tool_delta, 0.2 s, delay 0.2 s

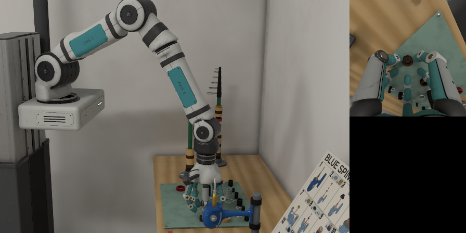R 99 634 1349, 0 100 0, 4 0 100, 47, tips 0 -32 146, 30 -10 147, 19 26 147, -19 25 146, -30 -10 147. Camera 681, 0 25 97, 100 -1 0

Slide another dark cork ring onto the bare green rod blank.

R500500530500500500480t500512500i488503500m495493500r508491500l508503499
